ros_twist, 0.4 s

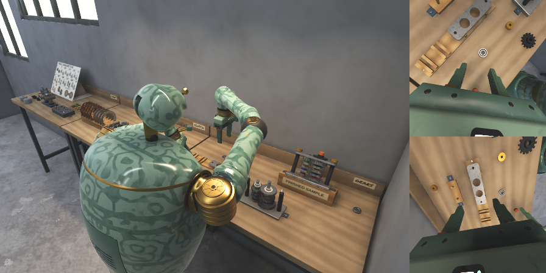R 547 53 1051, 1 0 -100, -100 0 -1, 66. L 421 175 951, 24 -43 -87, -86 -50 1, 50. Base. Camera -324 -532 1648, 68 55 -49, 62 -78 -2

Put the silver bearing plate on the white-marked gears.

right_twist: {linear: {x: 0.001, y: 0.000, z: -0.060}, angular: {x: 0.00, y: 0.00, z: 0.00}}
right_gripper: {position: 0.066}
left_twist: {linear: {x: 0.000, y: 0.000, z: 0.000}, angular: {x: 0.00, y: 0.00, z: 0.00}}
left_gripper: {position: 0.050}
cmd_vel: {linear: {x: 0.000, y: 0.000}, angular: {z: 0.000}}
